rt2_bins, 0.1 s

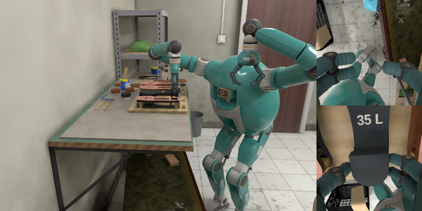R 383 -174 95, 0 -1 -100, -69 -73 1, 53, tips 0 -34 145, 12 35 146, -12 35 146. L 367 273 199, 0 0 -100, 65 -76 0, 35, tips 0 27 130, 12 -26 131, -12 -26 131. Base. Camera 1284 868 466, -57 -76 -33, -80 60 -1

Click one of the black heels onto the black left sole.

0 128 127 134 128 128 126 137 128 126 128 128 129 128 128 129 128 128 128 128 128 128 128 184 128 128 128 128 128 128 128 128 128 128 128 128
